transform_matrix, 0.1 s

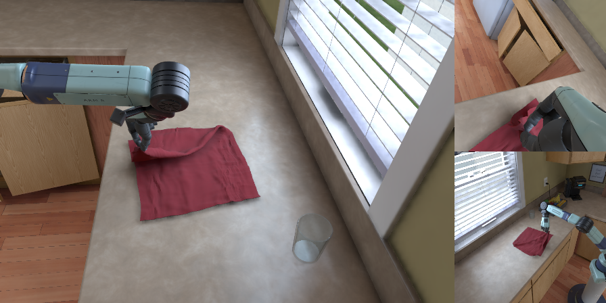R 213 530 1052, 1 2 -100, -100 2 -1, 0, tips 16 40 123, 17 54 124, 7 45 63, -10 43 56, -22 42 51. Camera 807 187 1614, -51 56 -65, 70 72 7
matrix: -0.017 -1.000 0.006 0.213 -1.000 0.017 0.022 0.530 -0.022 -0.005 -1.000 1.052; gripper: 0.000; thumb: 0.016 0.040 0.123; index: 0.017 0.054 0.124; middle: 0.007 0.045 0.063; ring: -0.010 0.043 0.056; little: -0.022 0.042 0.051

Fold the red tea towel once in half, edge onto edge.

matrix: -0.121 -0.992 0.032 0.191 -0.990 0.123 0.069 0.546 -0.073 -0.023 -0.997 1.107; thumb: 0.017 0.051 0.119; index: 0.019 0.043 0.120; ring: -0.010 0.044 0.056; little: -0.021 0.041 0.051
